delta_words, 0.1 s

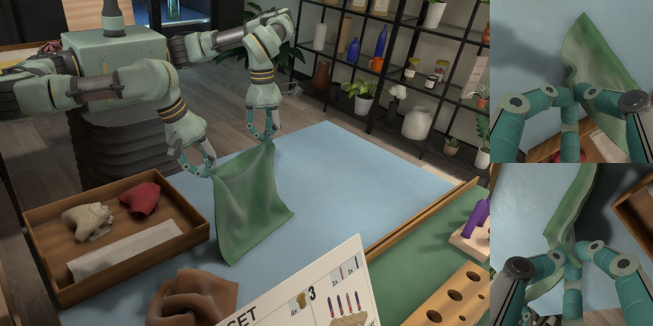R -56 487 722, 46 89 4, -72 35 60, 2, tips 0 -8 148, 12 4 149, -4 5 148. L 84 487 885, 13 98 -13, 60 -19 -78, 1, tips 0 12 145, 4 -4 142, -6 -6 144. Base. Camera 712, 3 54 84, 100 -6 0

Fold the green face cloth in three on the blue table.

R left 12 up 20 away 7 tipaway 5 cw 9 open 17t500520488i473488482m524485482 L left 5 up 20 away 3 tipnear 1 tipright 1 close 1t500486493i491507493m515510490 B500500500
